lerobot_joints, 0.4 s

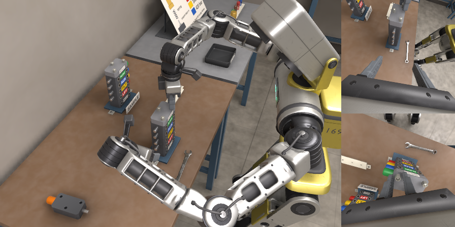R joints 103 13 -90 83 -78 95 -128, 451 -6 1063, 0 0 -100, -31 95 0, 24. L joints 72 47 -46 72 -69 106 -72, 489 244 1081, -14 -65 -75, -98 22 0, 79. Torso joints 423. Base. Camera 289 853 1856, 14 -71 -69, -98 -19 0
{"right_j1.pos": 103.3, "right_j2.pos": 12.8, "right_j3.pos": -89.9, "right_j4.pos": 82.8, "right_j5.pos": -77.7, "right_j6.pos": 94.7, "right_j7.pos": -127.8, "right_grip.pos": 22, "left_j1.pos": 72.4, "left_j2.pos": 47.2, "left_j3.pos": -46.2, "left_j4.pos": 71.8, "left_j5.pos": -68.8, "left_j6.pos": 106.1, "left_j7.pos": -71.6, "left_grip.pos": 72, "t1.pos": 423.0, "forward.pos": 0.0, "left.pos": 0.0, "turn_left.pos": 0.0}

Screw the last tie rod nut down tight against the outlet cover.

{"right_j1.pos": 102.8, "right_j2.pos": 12.8, "right_j3.pos": -89.2, "right_j4.pos": 82.8, "right_j5.pos": -78.2, "right_j6.pos": 95.2, "right_j7.pos": -137.2, "right_grip.pos": 0, "left_j1.pos": 72.4, "left_j2.pos": 47.2, "left_j3.pos": -46.2, "left_j4.pos": 71.8, "left_j5.pos": -68.8, "left_j6.pos": 106.1, "left_j7.pos": -71.6, "left_grip.pos": 72, "t1.pos": 423.0, "forward.pos": 0.1, "left.pos": 0.0, "turn_left.pos": 0.0}
